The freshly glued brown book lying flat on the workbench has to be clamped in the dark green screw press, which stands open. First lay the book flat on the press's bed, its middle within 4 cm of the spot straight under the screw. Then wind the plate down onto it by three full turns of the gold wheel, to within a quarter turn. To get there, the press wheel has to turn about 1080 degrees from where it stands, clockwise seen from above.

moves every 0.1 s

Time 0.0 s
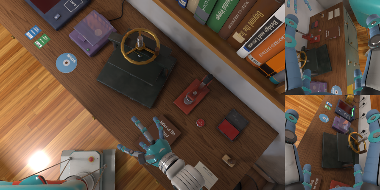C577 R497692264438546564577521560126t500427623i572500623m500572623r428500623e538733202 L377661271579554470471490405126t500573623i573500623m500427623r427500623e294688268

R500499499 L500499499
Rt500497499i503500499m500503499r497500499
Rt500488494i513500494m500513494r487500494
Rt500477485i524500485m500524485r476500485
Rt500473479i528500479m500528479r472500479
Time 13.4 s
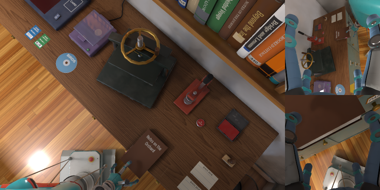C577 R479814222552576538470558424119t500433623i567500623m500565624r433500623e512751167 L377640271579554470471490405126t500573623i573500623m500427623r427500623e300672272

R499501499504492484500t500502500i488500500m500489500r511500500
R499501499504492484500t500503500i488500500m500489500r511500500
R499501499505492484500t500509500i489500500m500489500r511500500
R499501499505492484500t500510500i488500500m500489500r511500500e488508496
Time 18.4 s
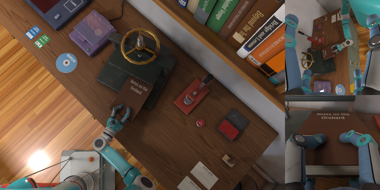C577 R477800304550513585556570456038t500476622i525500623m500528622r473500622e499765209 L377640271579554470471490405126t500573623i573500623m500427623r427500623e300672272

R483498541501497500500i457501461m499455467r545502468
R487498532501497500500i457501461m499455467r545502468
R491497522i457502461m499455467r545502468
R496497509i456502461m499455467r545502468
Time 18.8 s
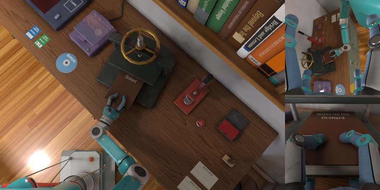C577 R472800317547513587557570458038t500476622i525500623m500528622r473500622e492765220 L377640272579554470471490405126t500573623i573500623m500427623r427500623e300672272

R498497502501500499500i456502461m499455467r545502468
Ri456502461m499455467r545502468
Ri456502461m499455468r545502469
R500497498502500499500i456502461m499455468r545502469
Ri456502461m499455468r545502469
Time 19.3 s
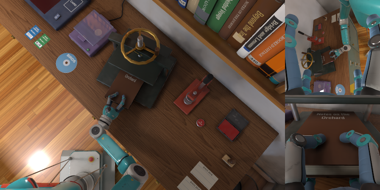C577 R472800317547513587558570458038t500476622i525500623m500528622r473500622e492765221 L377640271579554470471490405126t500573623i573500623m500427623r427500623e300672272

R500500499i456502461m499455468r545502469
R500504500499500500500i456502461m499455468r545502469
R499508501498500502500i456502461m499455468r545502469
R500511501497500502500i456502461m499455468r545502469
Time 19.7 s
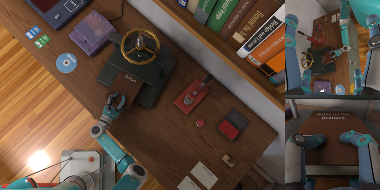C577 R472803318547516587557570456038t500476622i525500623m500528622r473500622e491766221 L377640271579554470471490405126t500573623i573500623m500427623r427500623e300672272

R500511501497500502500i456502460m499455468r545502469
R500509501497500501500i456502460m499455468r545502469
R499509500496500502500t500517492i472501484m499473488r526502488
Rt500499500i500500501m500499500r501500500
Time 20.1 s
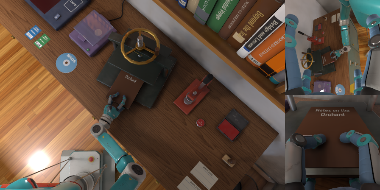C577 R472807318547521586555569453039t500476622i525500623m500529623r472500623e489766222 L377640271579554470471490405126t500573623i573500623m500427623r427500623e300672272

Rt500498500i501500500m500500499r500500499
Rt500497500i503500501m500501499r499500499
Rt500497500i504500500m500502499r498500499
Rt500492500i511500500m500506499r494500499
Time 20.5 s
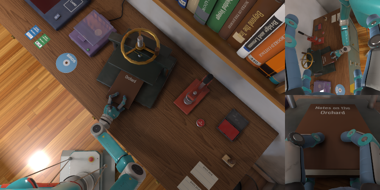C577 R472808318547522586554569452046t500473622i528500623m500532623r468500623e489766222 L377640271579554470471490405126t500573623i573500623m500427623r427500623e300672272

Rt500485501i516500500m500512500r488500500
Ri512500500m500513500r486500500
Rt500493501i506500500m500507500r493500501
Rm500501500r499500500
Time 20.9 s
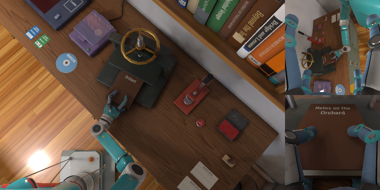C577 R472808318547522585554569452071t500459623i541500623m500543623r457500623e489766222 L377640271579554470471490405126t500573623i573500623m500427623r427500623e300672272

R498499495m500498500r503500500
R494499488
R489499478m500498500
R484499470
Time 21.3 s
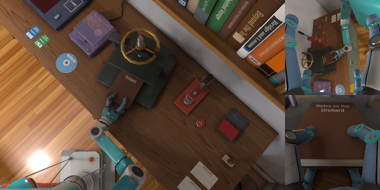C577 R469808314547523585554569452069t500459623i541500623m500542623r459500623e490767219 L377640271579554470471490405126t500573623i573500623m500427623r427500623e300672272

R483499470
R487499475
R492498485499500501500t500505500i495500500m500495500r505500500
R498494495496500502500
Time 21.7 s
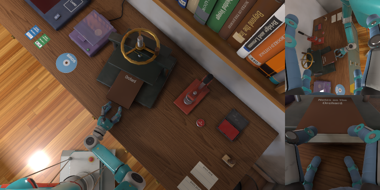C577 R464808304547524585554569452067t500460623i541500624m500540623r460500623e489769213 L377640271579554470471490405126t500573623i573500623m500427623r427500623e300672272

R502489502492500504500t500505500i495500500m500495500r505500500
R503484505489500506500t500504499i494500499m500494499r506500499
R504484509489500507500t500511497i484500496m500484496r516500496
R508486515491500505500t500501500i499500500m500499500r501500500
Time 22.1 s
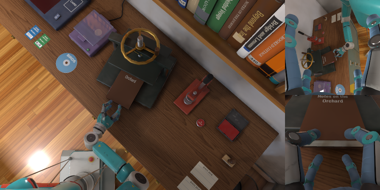C577 R465804305544539581549565442051t500467622i532500623m500532622r468500622e493767214 L377640271579554470471490405126t500573623i573500623m500427623r427500623e300672272

R513491522495500503500
R516496528499500501500
R518499531501500499500m500504501r496500501
R518499533502500499500t500499500r497500501
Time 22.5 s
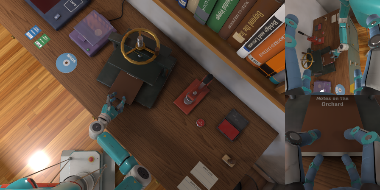C577 R471802317543543579548564440054t500466623i534500623m500534623r466500623e495764221 L377640271579554470471490405126t500573623i573500623m500427623r427500623e300672272

R518499533502500499500
R518499532502500499500m500501500
R519500532502500499500
R518500532502500499500
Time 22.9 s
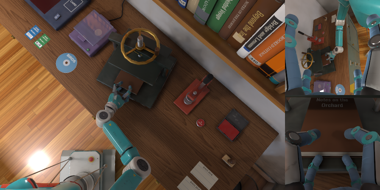C577 R479802331544540580549565441056t500466623i535500623m500535623r464500623e494760230 L377640271579554470471490405126t500573623i573500623m500427623r427500623e300672272

R516500528502500499500r501500500
R513499523502500499500m500499500
R508499515
R503498506
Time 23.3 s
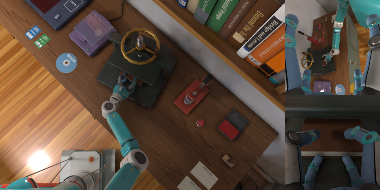C577 R484802341545537581549566443056t500466623i535500623m500535623r464500623e492758237 L377640271579554470471490405126t500573623i573500623m500427623r427500623e300672272

Rr501500500
hold
hold
R496496491
R491491482501500502500t500496500i504500500m500504500r496500500
